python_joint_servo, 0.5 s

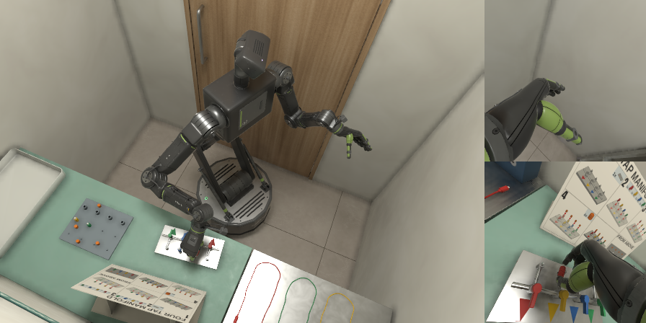R joints -14 58 20 115 26 -97 73, 354 -547 62, 0 0 -100, 36 -93 0, 14, tips 15 27 124, 15 68 125, 6 44 65, -10 41 59, -22 41 53. L joints 15 13 -3 130 -13 -87 98, 522 278 183, 82 -30 -49, -29 -95 9, 96, tips 15 12 123, 21 -106 124, 4 -106 125, -13 -107 122, -28 -104 102. Torso joints 471. Base. Camera 757 -723 1542, -35 36 -86, 68 73 3
right.servo_j([-0.242, 1.020, 0.352, 2.004, 0.460, -1.696, 1.278])
right.gripper.move(0.014)
right.move_thumb(0.015, 0.027, 0.124)
right.move_index(0.015, 0.068, 0.125)
right.move_middle(0.006, 0.044, 0.065)
right.move_ring(-0.010, 0.041, 0.059)
right.move_little(-0.022, 0.041, 0.053)
left.servo_j([0.260, 0.219, -0.047, 2.273, -0.223, -1.511, 1.709])
left.gripper.move(0.096)
left.move_thumb(0.015, 0.012, 0.123)
left.move_index(0.021, -0.106, 0.124)
left.move_middle(0.004, -0.106, 0.125)
left.move_ring(-0.013, -0.107, 0.122)
left.move_little(-0.028, -0.104, 0.102)
torso.move(0.471)
base.move(0.000, 0.000, 0.000)

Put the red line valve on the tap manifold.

right.servo_j([-0.428, 0.923, 0.724, 2.172, 0.451, -1.948, 1.282])
right.gripper.move(0.000)
right.move_thumb(0.016, 0.034, 0.123)
right.move_index(0.016, 0.061, 0.124)
right.move_ring(-0.010, 0.042, 0.059)
right.move_little(-0.021, 0.041, 0.054)
left.servo_j([0.262, 0.220, -0.047, 2.274, -0.222, -1.514, 1.709])
